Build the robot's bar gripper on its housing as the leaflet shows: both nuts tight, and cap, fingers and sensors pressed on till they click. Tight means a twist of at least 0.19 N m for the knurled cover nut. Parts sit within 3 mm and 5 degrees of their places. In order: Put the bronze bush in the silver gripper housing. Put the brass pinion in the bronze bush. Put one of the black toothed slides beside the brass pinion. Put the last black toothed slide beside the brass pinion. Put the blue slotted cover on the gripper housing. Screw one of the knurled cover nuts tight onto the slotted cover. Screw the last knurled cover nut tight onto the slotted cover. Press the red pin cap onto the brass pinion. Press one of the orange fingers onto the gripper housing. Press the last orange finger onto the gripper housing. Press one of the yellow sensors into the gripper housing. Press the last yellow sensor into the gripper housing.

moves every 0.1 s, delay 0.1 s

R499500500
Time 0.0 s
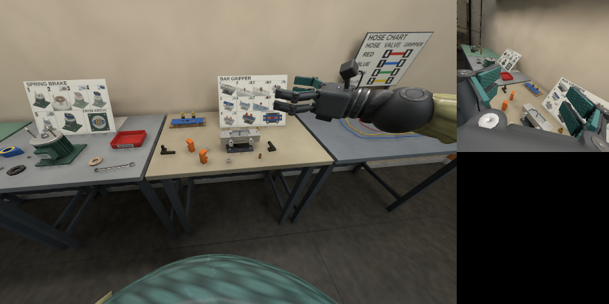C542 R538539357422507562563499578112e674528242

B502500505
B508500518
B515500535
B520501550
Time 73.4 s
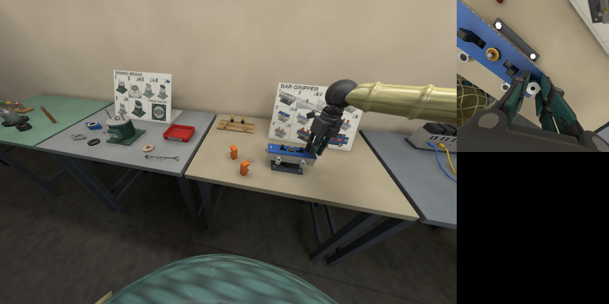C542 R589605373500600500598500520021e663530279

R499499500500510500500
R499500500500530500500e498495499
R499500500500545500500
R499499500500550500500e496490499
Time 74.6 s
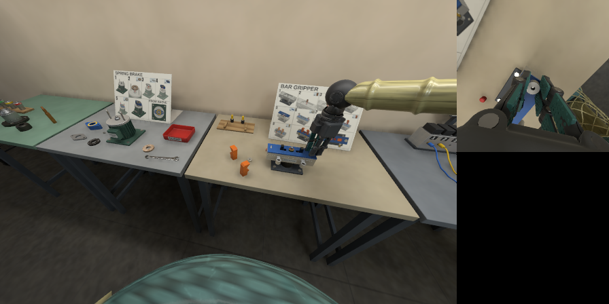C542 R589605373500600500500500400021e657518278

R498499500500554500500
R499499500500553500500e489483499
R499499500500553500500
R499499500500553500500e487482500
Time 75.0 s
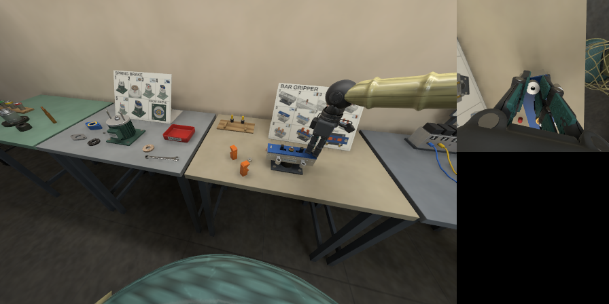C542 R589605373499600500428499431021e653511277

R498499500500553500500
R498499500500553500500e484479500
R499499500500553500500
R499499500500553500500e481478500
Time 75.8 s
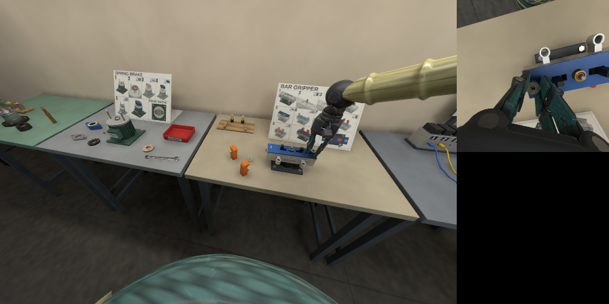C542 R589605373500600500434500575021e637492277

R498499500500553500500e469475503
R499499500500553500500e466475503
R499499500499546500500
R499498500499527500500e480488502
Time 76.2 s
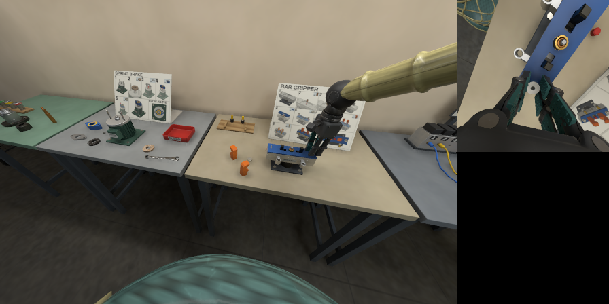C542 R589605373499600500508500600021e624481278

hold
hold
hold
hold
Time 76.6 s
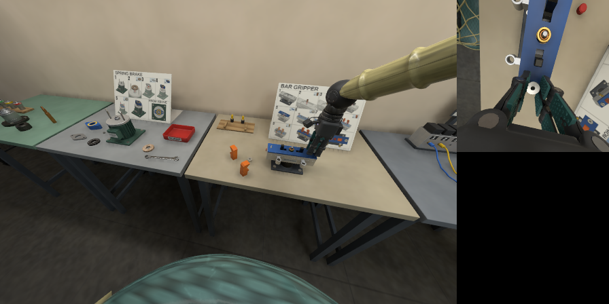C542 R589605373499600500531500595021e619478278

R499498500500500500510
R499498500500500500508
hold
hold
R500501500500499500500
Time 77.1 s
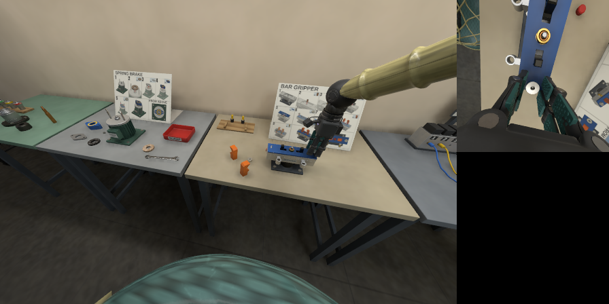C542 R589605373500600500531500595029e619478278

R499501500500484500500e512508500
R499500499500462499500e527518498
R501500499500450499500
R501501500499447500500e534526498
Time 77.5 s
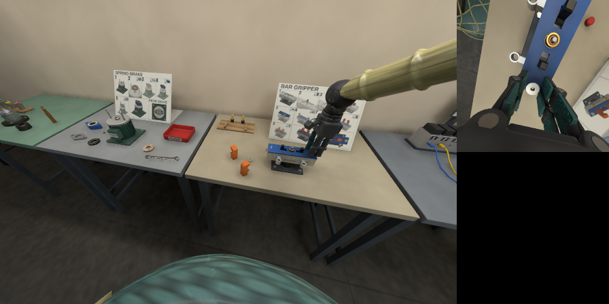C542 R589605373500600500504500600029e625481277

R499500500499447500500
R499500500500448500500e530527499
R499500500500447500500
R500501500500447500500e524526500
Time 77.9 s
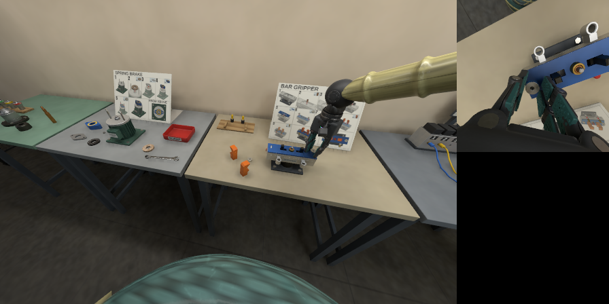C542 R589605373500600500431500572029e638492277

R500500501500447500500
R500500500500447500500e520523500
R499500500500447500500
R499501500500447500500e516522501
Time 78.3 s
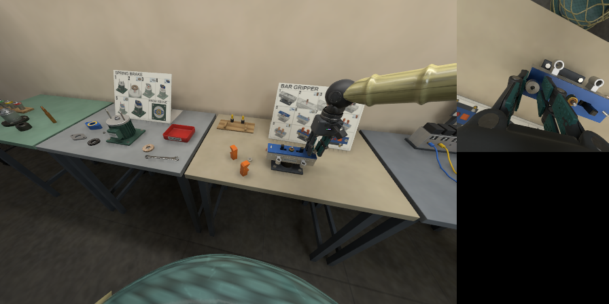C542 R589605373500600500400500500029e648503277

R499500500500447500500
R500500500500448500500e513520501
R500500500500448500500
R500500500500447500500e511518501
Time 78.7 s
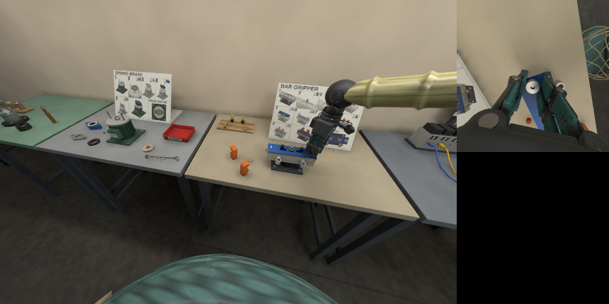C542 R589605373500600500430500428029e654512277

R499500500500447500500
R499500500500447500500e508517502
R499500500500447500500
R500500500500447500500e507516502
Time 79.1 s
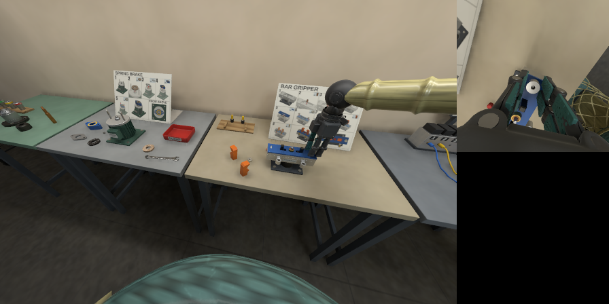C542 R589605373500600500503500400029e658519278

R500500500500447500500
R500500500500447500500e506514502
R499500500500448500500
R499500500500449500500e505513502
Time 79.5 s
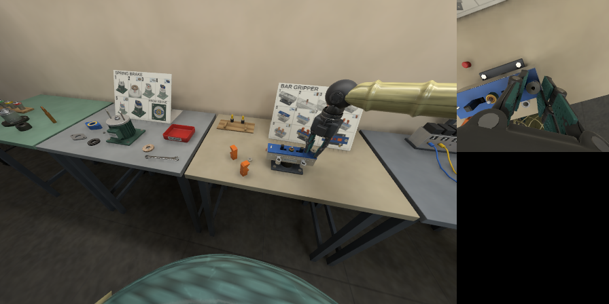C542 R589605373500600500574500433029e661525278

R499500500500449500500
R500500500500449500500e505512501
R500500500500461500500
R499500500500481500500
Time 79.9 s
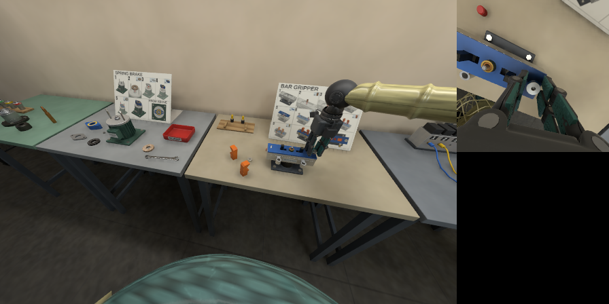C542 R589605373500600500600500504029e663530279

R499500500
hold
hold
R500499500500500500471
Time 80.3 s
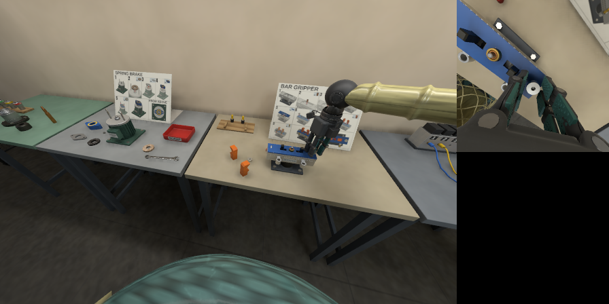C542 R589605373500600500598500521029e663531279

hold
hold
R499500500
R499500500500512500500
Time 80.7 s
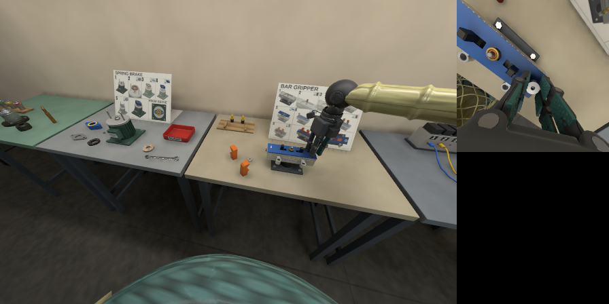C542 R589605373500600500598500521021e663531279

R499500500500532500500e498495499
R499500500500546500500
R499500500500550500500e496490499
R499500500500551500500
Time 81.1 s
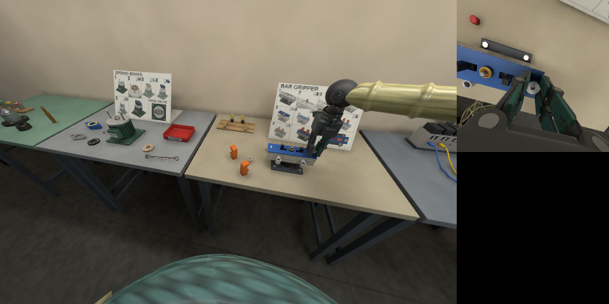C542 R589605373500600500595500470021e662528279

R499500500500552500500e495489499
R499500500500553500500
R499500500500553500500e494487499
R499500500500553500500
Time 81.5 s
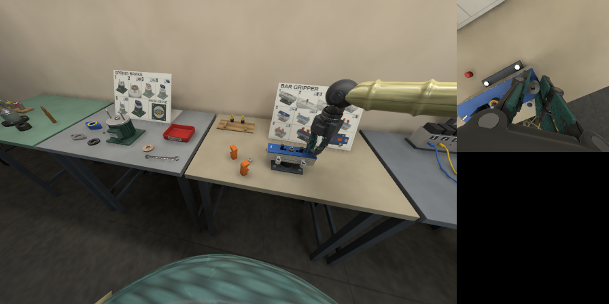C542 R589605373500600500546500411021e660523278

R499500500500553500500e493486499
R499500500500553500500
R499500500500553500500e492485499
R499500500500553500500
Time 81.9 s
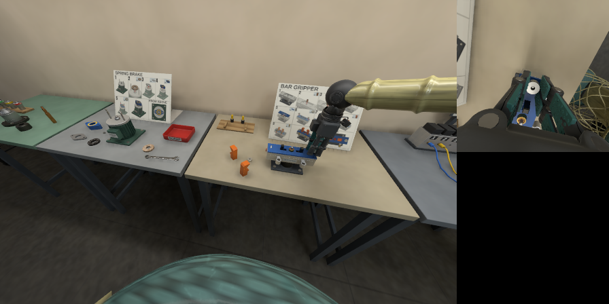C542 R589605373500600500468500405021e657517277

R499500500500553500500e490484499
R499500500500553500500
R499500500500553500500e487482500
R499500500500553500500
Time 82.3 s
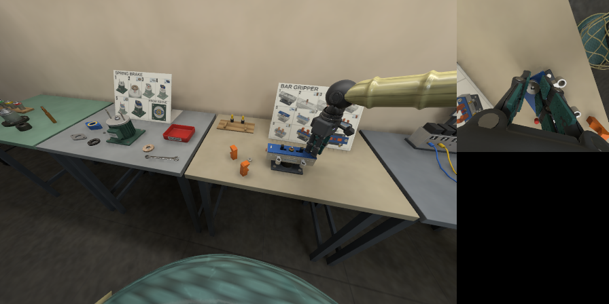C542 R589605373500600500410500457021e652509277

R499500500500554500500e485480500
R499500500500553500500
R499500500500553500500e481479500
R499499500500553500500
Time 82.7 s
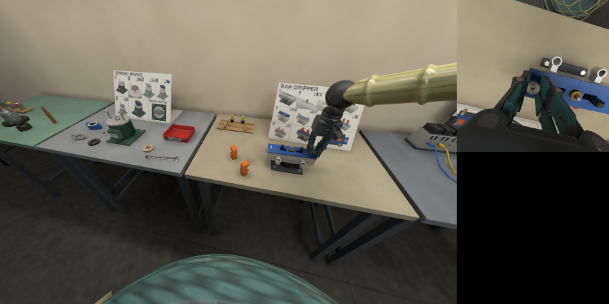C542 R589605373500600500407500536021e645500277

R499499500500552500500e478477501
R499499500500553500500
R499499500500553500500e472476502
R499499500500553500500
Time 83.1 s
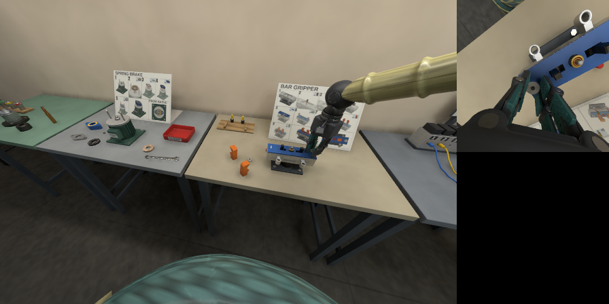C542 R589605373500600500460500592021e635490277

R499499500500554500500e466475503
R499499500500546500500
R499499500500526500500
hold
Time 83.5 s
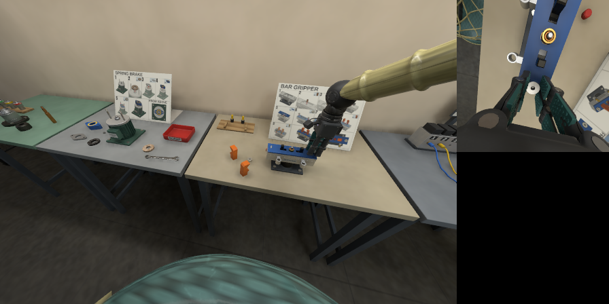C542 R589605373500600500527500596021e623480278

hold
R499499500500503500500
hold
R499499500500503500510
R499499500500503500509
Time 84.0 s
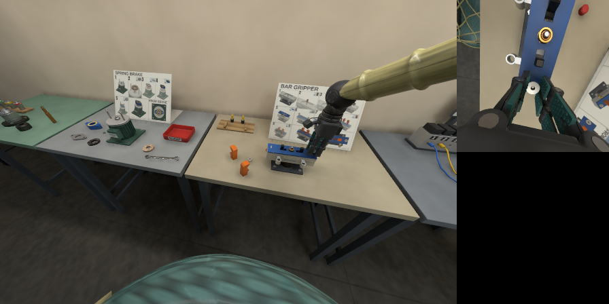C542 R589605373500600500529500596021e621479278

hold
R500499500500501500500
R500495500
R499484500500499500500e502497492
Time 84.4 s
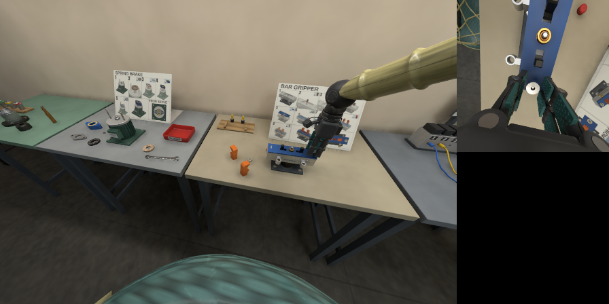C542 R589605373500600500531500595030e621479278

R494473501501493500512e504496487
R484468502504480499500e507497485
R474471504507468498500e509499487
R469481506509461497500e509503493
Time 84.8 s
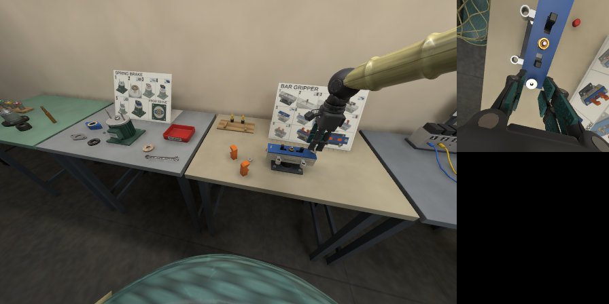C542 R586595373500600503517497598041e622477273

R468491507509458496500e508506500
R468497506508458494500e507507504
R467498506508459493500e505507507
R467499506507459492500e503508511
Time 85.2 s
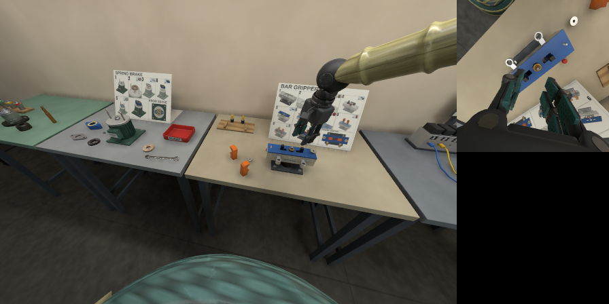C542 R572590376501599516457486589042e625479272

R467500506505459492500e501509515
R467501506502459491500e499510518
R468500506500460491500e498512522
R467500506498460491500e497513525
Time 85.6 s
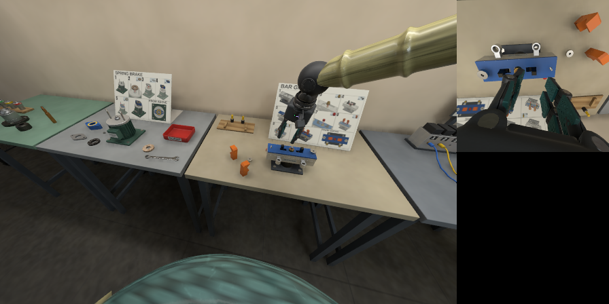C542 R558589379501597524411490545042e625482279

R467500505496459491500e495515528
R467501505493458492500e494518531
R468504505492458493500e492520534
R468510505491459495500e491523536
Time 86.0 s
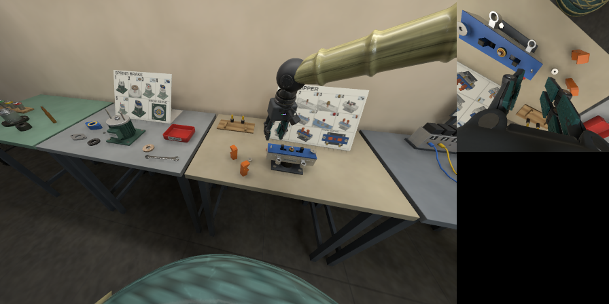C542 R543589381500598518401503484042e623489291

R468519505491460496500e489527539
R470534505492462497500e488532541
R476545504493469499500e489533538
R485547503496480500500e492529529
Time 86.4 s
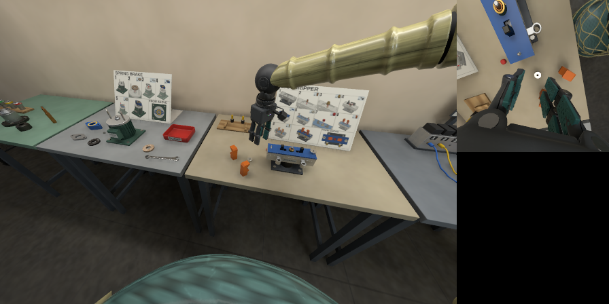C542 R530598383500600505428503430042e618500308

R492542501498489500500e495523521
R496535499499495500500e497517514
R498525500500498500500e498511509
R499516500
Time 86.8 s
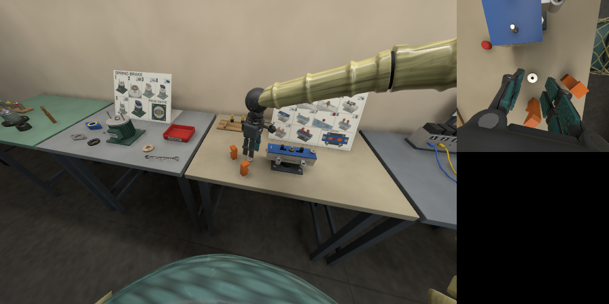C542 R525616384500600499445500417042e615511318

R500508500
hold
hold
hold
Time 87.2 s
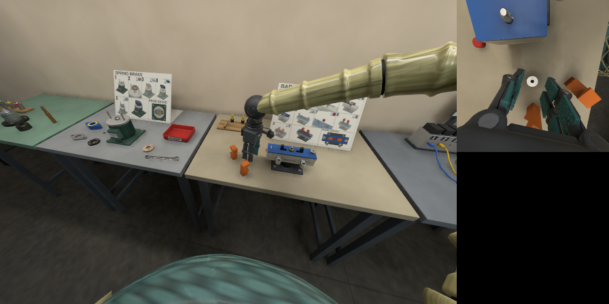C542 R525621384500600500445500416042e614513320

R500507500
R500513501
R500515501
R500512500
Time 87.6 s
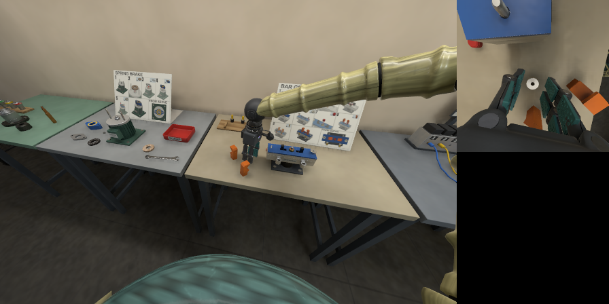C542 R525625384500600500445500416042e614514321

R500509499
R500505500
hold
hold
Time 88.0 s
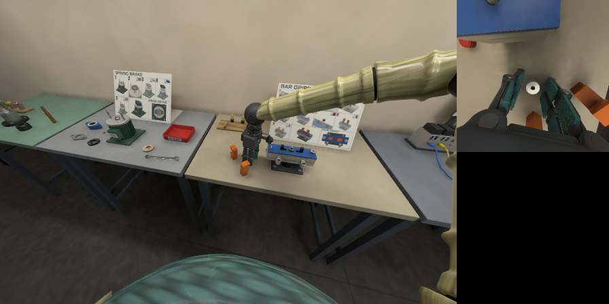C542 R525628384500600500445500416042e613515322

R499500500500500500460
R499500500500500500460
R500500500500500500460
R500500500500500500474e503503500
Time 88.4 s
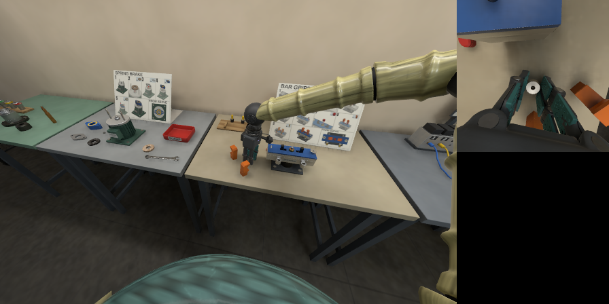C542 R525628384500600500445500416021e613515322

hold
R500500500
hold
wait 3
R500488499
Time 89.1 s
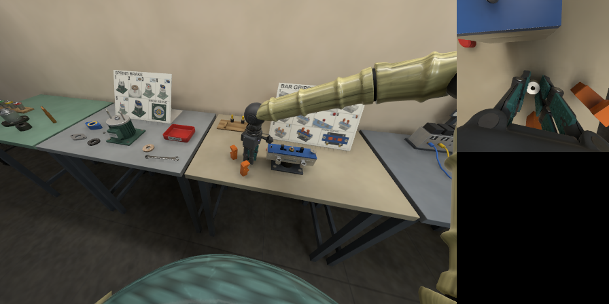C542 R525628384500600500445500416021e614516322

R500474499500498500500
R501459499500494500500e508487487
R503451500500488500500e511489485
R507450500499477500500e514492485
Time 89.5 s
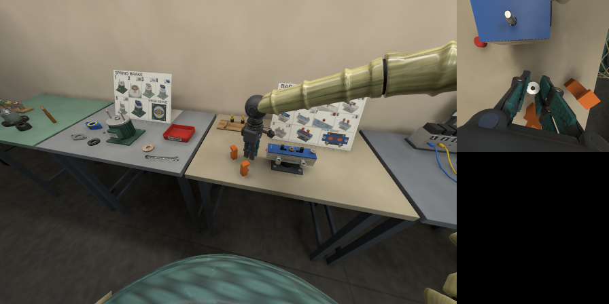C542 R525618384500600500449500414021e616512319

R509454499499467500500e517497486
R511465499500462500500e518504490
R512476499500460499500e517509494
R512485499499459499500e516512497
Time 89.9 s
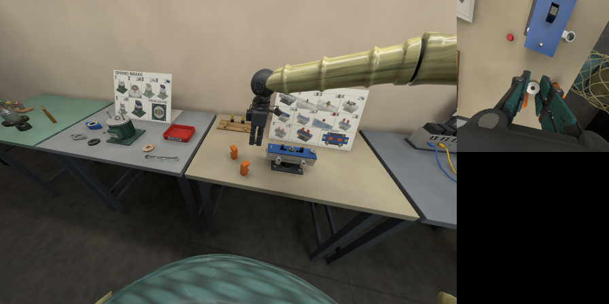C542 R529599384499600500491500400021e623510312

R511491499499459500500e515514498
R510494499500459500500e515515498
R511497499500460500500e515516498
R512499499500460500500e514516498
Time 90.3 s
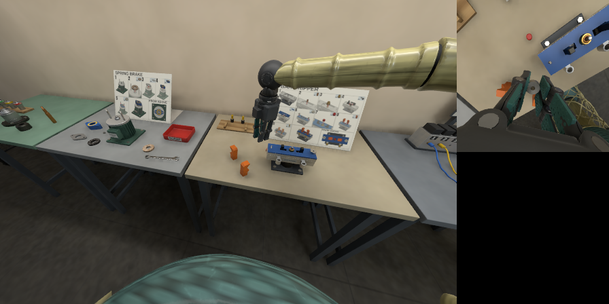C542 R534594383500600500551500414021e630516311

R511501499500459500500e513516498
R511501498500459499500e513517499
R511501499500459499500
R511502499500460500500
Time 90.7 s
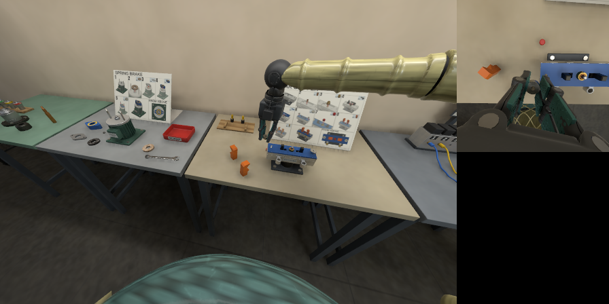C542 R539593383500600500591500459021e636523310

R511503499500460500500e512516498
R510504498500464500500e511516498
R509506499500469500500e508513499
R506508499499475499500e506511500
